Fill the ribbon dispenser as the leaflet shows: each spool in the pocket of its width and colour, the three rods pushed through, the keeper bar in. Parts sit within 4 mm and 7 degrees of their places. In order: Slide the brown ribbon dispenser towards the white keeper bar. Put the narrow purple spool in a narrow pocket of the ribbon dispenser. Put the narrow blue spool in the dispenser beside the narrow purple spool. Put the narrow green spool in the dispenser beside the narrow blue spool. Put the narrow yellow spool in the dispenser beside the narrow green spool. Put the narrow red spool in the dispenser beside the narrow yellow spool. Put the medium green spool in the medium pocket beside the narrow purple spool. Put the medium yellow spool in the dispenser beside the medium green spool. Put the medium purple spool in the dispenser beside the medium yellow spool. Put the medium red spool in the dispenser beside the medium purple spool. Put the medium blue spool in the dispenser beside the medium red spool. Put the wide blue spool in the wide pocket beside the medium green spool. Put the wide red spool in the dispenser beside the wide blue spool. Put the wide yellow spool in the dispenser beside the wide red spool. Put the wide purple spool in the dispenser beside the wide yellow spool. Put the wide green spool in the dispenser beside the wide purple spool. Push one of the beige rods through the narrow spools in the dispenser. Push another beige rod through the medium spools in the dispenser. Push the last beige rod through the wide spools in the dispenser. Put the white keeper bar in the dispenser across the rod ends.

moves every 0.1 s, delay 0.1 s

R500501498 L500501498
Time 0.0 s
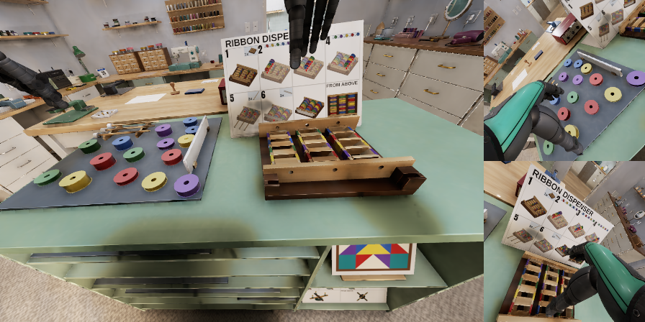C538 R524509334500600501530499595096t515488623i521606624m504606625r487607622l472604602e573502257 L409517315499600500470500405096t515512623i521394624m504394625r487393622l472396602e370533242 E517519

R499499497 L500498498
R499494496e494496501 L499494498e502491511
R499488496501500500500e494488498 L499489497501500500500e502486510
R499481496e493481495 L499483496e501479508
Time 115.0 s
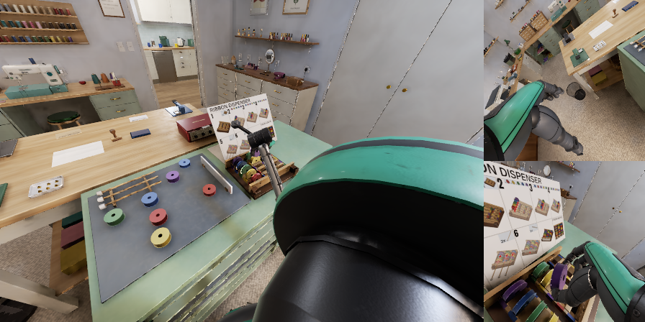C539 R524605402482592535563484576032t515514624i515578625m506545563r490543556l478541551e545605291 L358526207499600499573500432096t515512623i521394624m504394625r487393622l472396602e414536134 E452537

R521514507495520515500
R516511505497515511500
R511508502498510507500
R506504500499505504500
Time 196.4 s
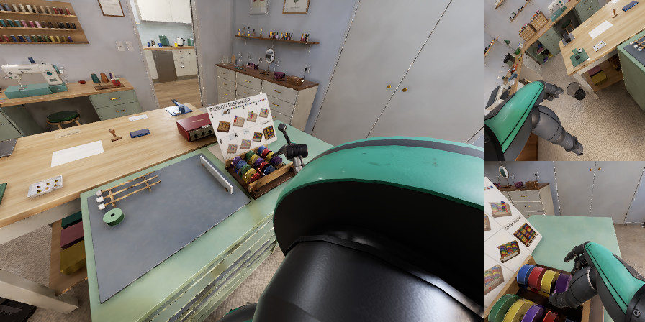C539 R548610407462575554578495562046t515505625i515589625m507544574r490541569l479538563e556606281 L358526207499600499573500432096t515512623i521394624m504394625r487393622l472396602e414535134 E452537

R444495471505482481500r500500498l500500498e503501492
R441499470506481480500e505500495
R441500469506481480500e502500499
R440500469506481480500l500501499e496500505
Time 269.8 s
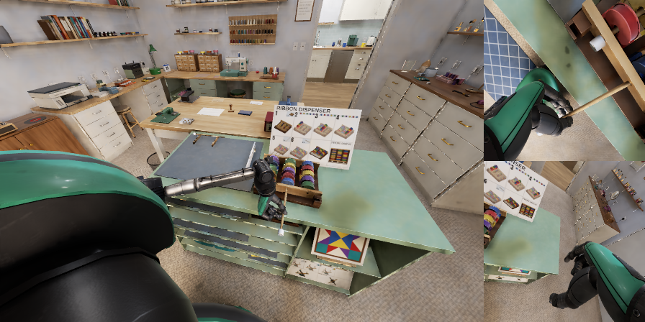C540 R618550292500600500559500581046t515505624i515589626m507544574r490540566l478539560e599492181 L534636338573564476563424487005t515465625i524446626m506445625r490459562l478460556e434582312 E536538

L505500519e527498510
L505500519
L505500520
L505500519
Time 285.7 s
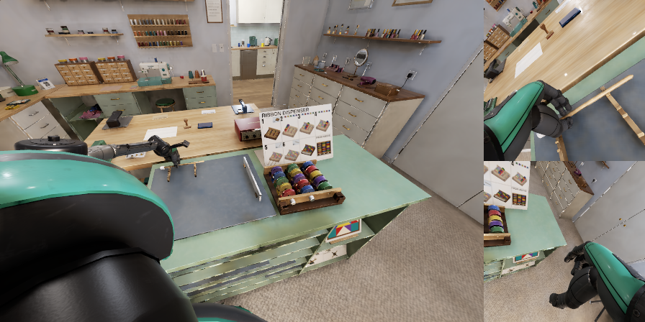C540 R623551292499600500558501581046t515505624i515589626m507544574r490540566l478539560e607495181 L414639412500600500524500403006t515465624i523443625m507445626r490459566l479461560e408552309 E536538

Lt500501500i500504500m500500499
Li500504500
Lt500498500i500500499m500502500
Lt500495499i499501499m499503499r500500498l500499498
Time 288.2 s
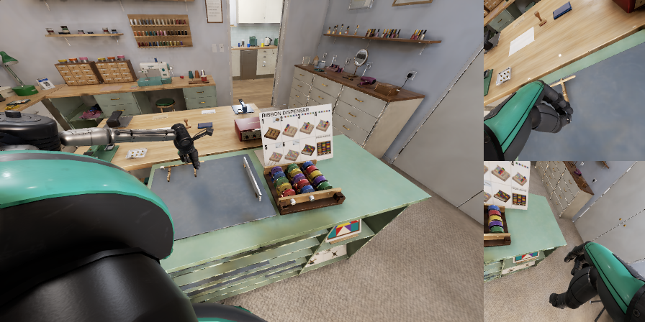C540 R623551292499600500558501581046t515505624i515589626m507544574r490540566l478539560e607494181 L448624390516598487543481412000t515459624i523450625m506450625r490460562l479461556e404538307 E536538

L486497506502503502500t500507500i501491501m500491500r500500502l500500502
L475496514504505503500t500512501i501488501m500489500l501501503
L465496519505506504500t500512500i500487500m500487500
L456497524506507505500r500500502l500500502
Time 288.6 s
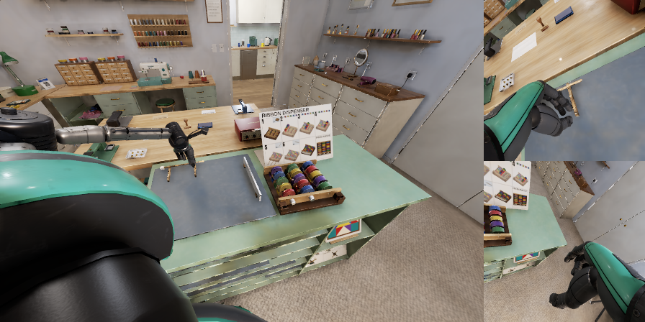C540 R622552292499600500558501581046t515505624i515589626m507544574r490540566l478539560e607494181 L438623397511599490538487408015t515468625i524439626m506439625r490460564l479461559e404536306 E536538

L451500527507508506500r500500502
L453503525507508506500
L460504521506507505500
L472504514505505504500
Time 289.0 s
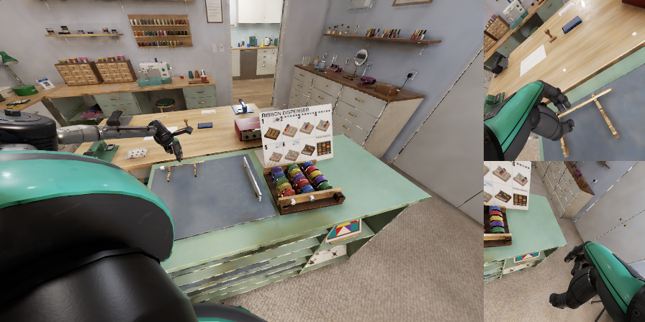C540 R622551292499600500558501581046t515505624i515589626m507544574r490540566l478539560e607494181 L419624409503600497528496404022t515472624i524434626m506434625r490460566l478461560e404538307 E536538

L482503507504504503500
L491501501
hold
hold
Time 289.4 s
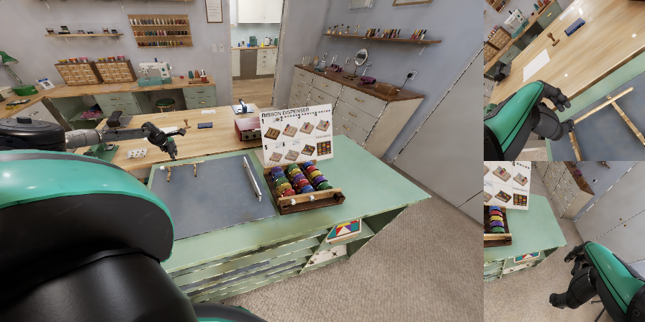C540 R622552292499600500558501581046t515505624i515589626m507544574r490540566l478539560e607494181 L413625412500600499524499403022t515472624i524434626m506434625r490460566l478461560e405541307 E536538

L501497496
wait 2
L501497496
hold
L501497496
hold
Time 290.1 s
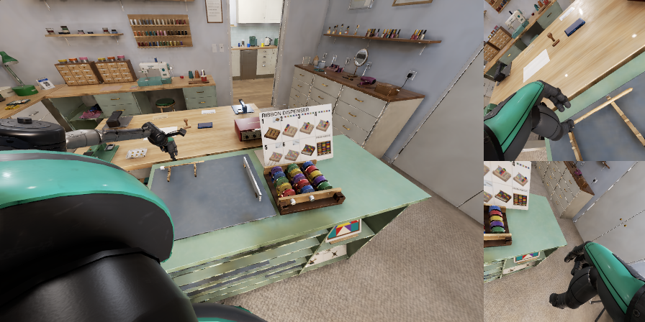C540 R622552292499600500558501581046t515505624i515589626m507544574r490540566l478539560e607494181 L414625412500600499524499403022t515472624i524434626m506434625r490460566l478461560e405541307 E536538

hold
hold
L500504496
L500512496
L500519496501499501500
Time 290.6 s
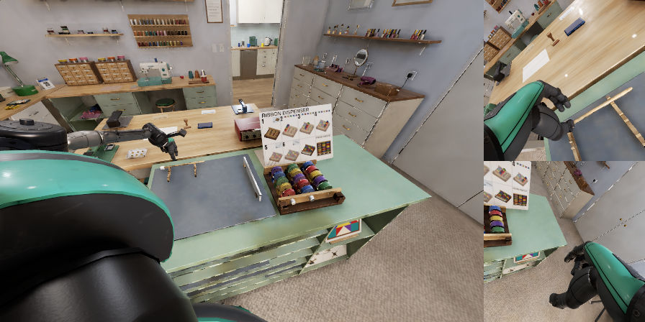C540 R622552292499600500558501581046t515505624i515589626m507544574r490540566l478539560e607494181 L414628412501600499524499403022t515472624i524434626m506434625r490460566l478461560e405543308 E536538

L499521496
L499519495
L500514495
L500510495
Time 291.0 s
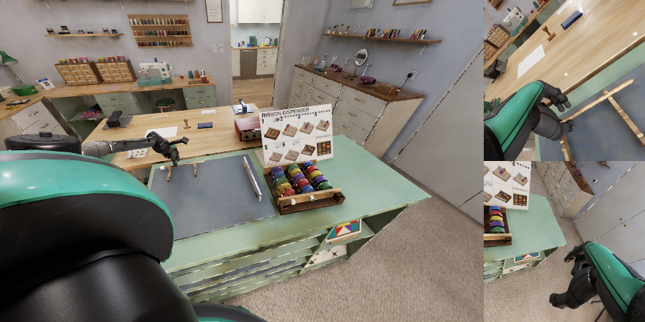C540 R622552292499600500558501581046t515505624i515589626m507544574r490540566l478539560e607494181 L414637412500600499525499403022t515472624i524434626m506434625r490460566l478461560e408550308 E536538

L501507495
L500503495
hold
hold
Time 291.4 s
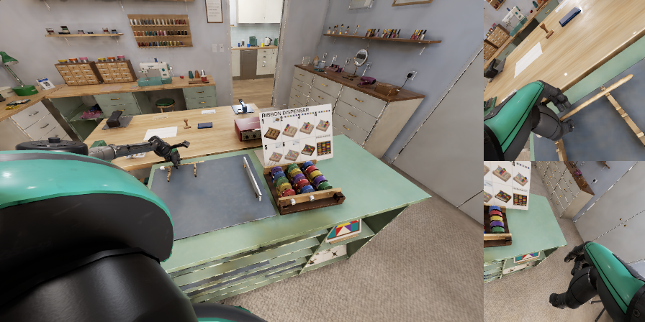C540 R622552292499600500558501581046t515505624i515589626m507544574r490540566l478539560e607494181 L414640412500600500525500403022t515472624i524434626m506434625r490460566l478461560e409552309 E536538

hold
hold
hold
L499496495
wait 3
L501498495
L501498495502500500500
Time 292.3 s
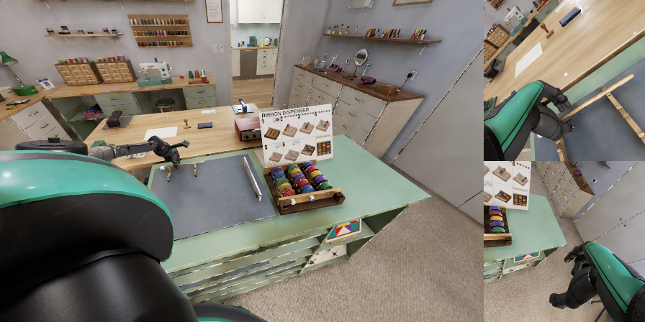C540 R622552292499600500558501581046t515505624i515589626m507544574r490540566l478539560e607494181 L413640412500600500525500403022t515472624i524434626m506434625r490460566l478461560e408552309 E536538

L501498494
hold
hold
hold
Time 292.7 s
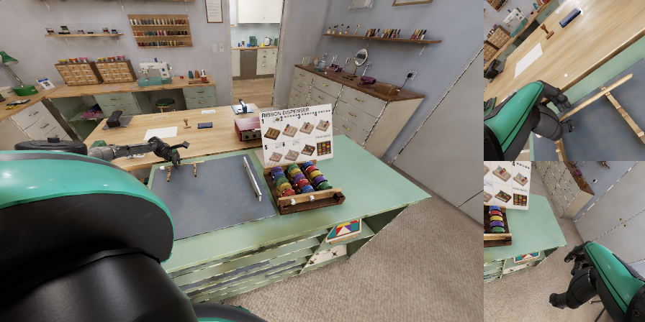C540 R622552292499600500558501581046t515505624i515589626m507544574r490540566l478539560e607494181 L414640412500600501524501403022t515472624i524434626m506434625r490460566l478461560e408552308 E536538

Lt500496500i500507499m500505500
hold
Lt500496500
Lt500497500i500504500m500505500
Lt500497500i500504500m500505500
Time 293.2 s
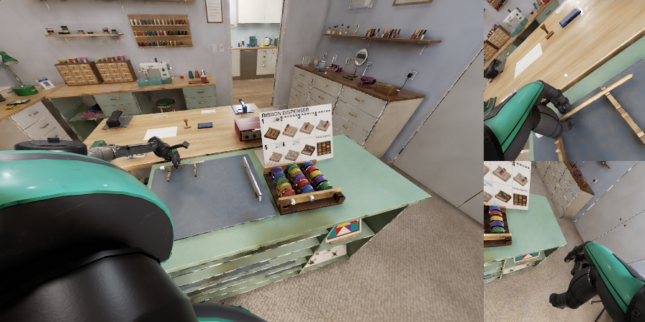C540 R622552292499600500558501581046t515505624i515589626m507544574r490540566l478539560e607494181 L414640412500600501524501403012t515467624i524441625m506440625r490460566l478461560e408552308 E536538

Lt500497500m500505500
Lt500496500i500505500m500505500
Li500499500m500505500
Lt499500500i500501500m500501500
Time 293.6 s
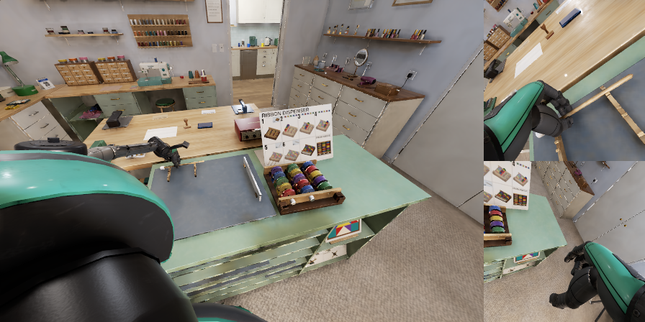C540 R622552292499600500558501581046t515505624i515589626m507544574r490540566l478539560e607494181 L414640412500600501524501403006t515465625i524444626m506445626r490460566l478461560e408552308 E536538

Lt500497499i499502499m500501499r500500499l501500498
Lr500500497l501500497
Lt500495499i499503499m500504498
Lr500500497l500500498
Lr500499498l500499498
hold
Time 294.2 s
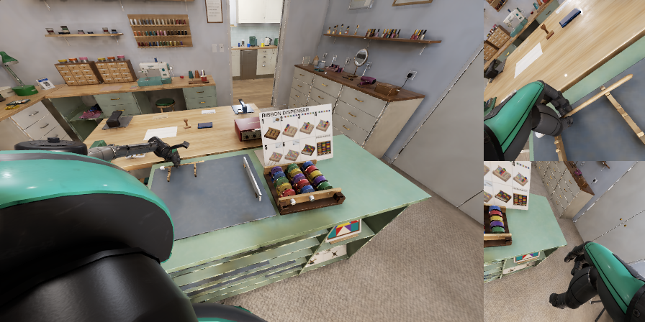C540 R622552292499600500558501581046t515505624i515589626m507544574r490540566l478539560e607494181 L414640412500600501524501403005t515464624i523444625m507445626r490460563l479461557e408552308 E536538

L500494495r500499498
L500489495
L501485495
L500483495
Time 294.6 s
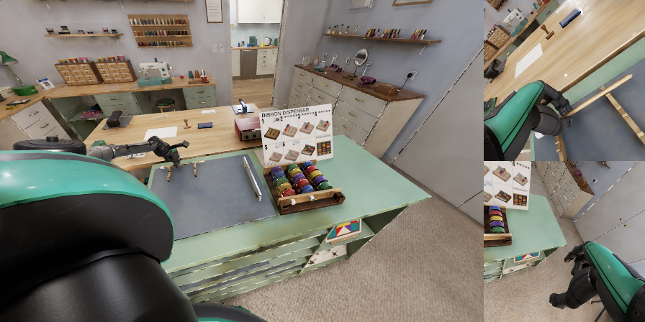C540 R622552292499600500558501581046t515505624i515589626m507544574r490540566l478539560e607494181 L414638412500600501524501403005t515464625i523445625m507445625r490459561l479460555e407550308 E536538

L500484495
L499485496
L500489496
L500493496
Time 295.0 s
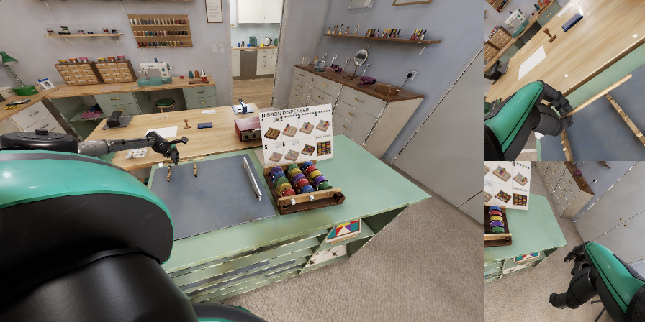C540 R622552292499600500558501581046t515505624i515589626m507544574r490540566l478539560e607494181 L414633412500600501524501403005t515465625i523445625m507445625r490459561l479460555e406547308 E536538

hold
hold
L500497495
L502492494
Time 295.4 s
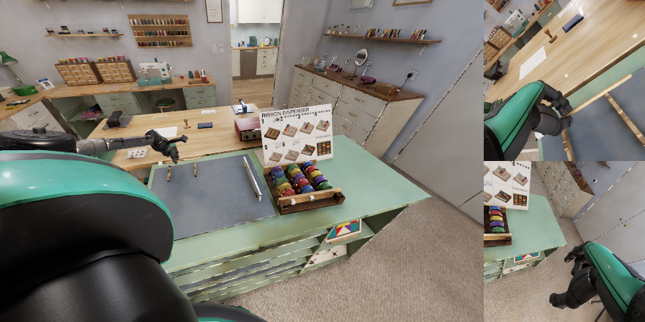C540 R622552292499600500558501581046t515505624i515589626m507544574r490540566l478539560e607494181 L414633412500600501524501403005t515465625i523445625m507445625r490459561l479460555e406546308 E536538

L505485492500499500500
L514482487499497499500
L527484479497494497500
L540487472495492496500
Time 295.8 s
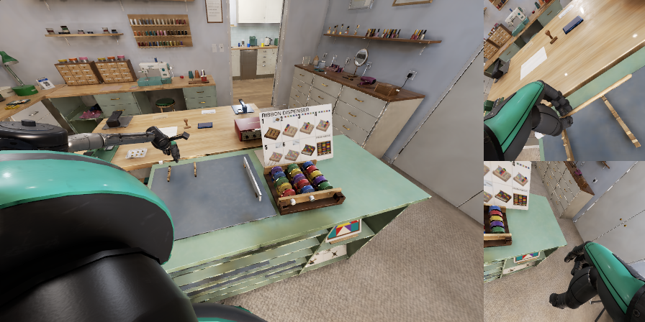C540 R622551292499600500558501581046t515505624i515589626m507544574r490540566l478539560e607494181 L420628408503600498528497404005t515465625i523445625m507445625r490459561l479460555e405540307 E536538

L549490467494491494500
L553492465494491493500
L554493465493490493500t501495499i500502500
L555493465493490493500
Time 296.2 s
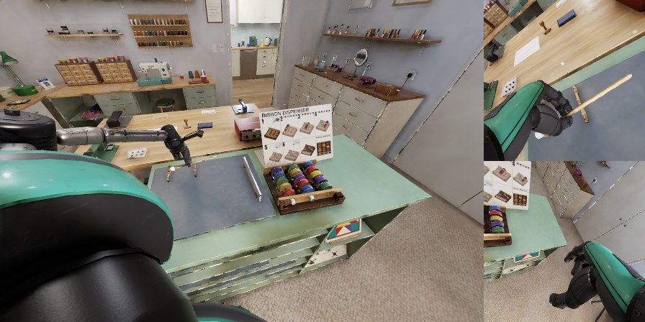C540 R622552292499600500558501581046t515505624i515589626m507544574r490540566l478539560e607494181 L441625394512599490540486410005t515465625i523445626m507445625r490459561l479460555e404537306 E536538

L555494464493491493500
L555495464492491493500
L556496464492490493500
L556496464492490493500
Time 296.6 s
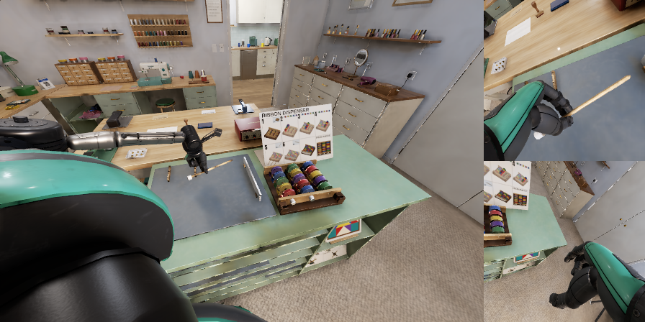C540 R622552292499600500558501581046t515505624i515589626m507544574r490540566l478539560e607494181 L464623380524596483551473418005t516464625i524444626m507445625r490459561l479460555e406543308 E536538

L555497464492490493500
L554498464493491493500e520533510
L555498464493491493500e523532510
L555499464493491493500e526532510
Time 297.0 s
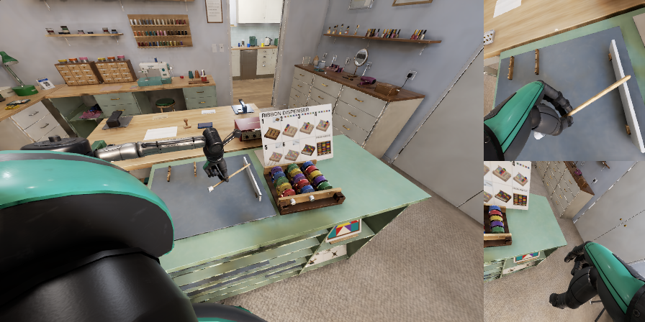C540 R622552292499600500558501581046t515505624i515589626m507544574r490540566l478539560e607494181 L487622365536591478558460429005t516464625i524444626m507445625r490459561l479460555e413556311 E536538

L554500463492491493500
L554501463492491493500
L554500464493490494500
L554501464493490494500
